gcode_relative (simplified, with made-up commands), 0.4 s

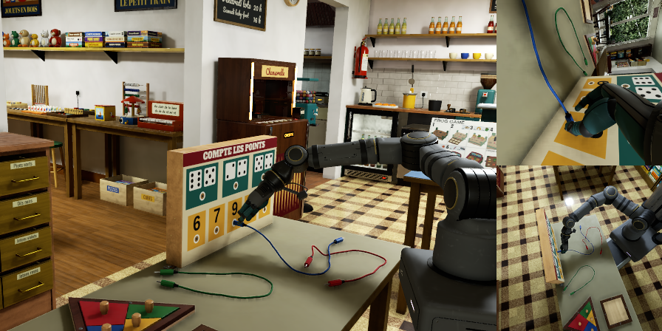R 568 -205 77, 49 -21 -85, 40 92 0, 15, tips 13 20 105, 13 58 106, 6 37 61. Base. Camera 344 946 457, 18 -96 -19, -98 -20 4

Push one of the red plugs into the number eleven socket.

G91 G1 X-29.8 Y8.3 Z6.7 A5.5 B10.2 C-11.4 S15.1
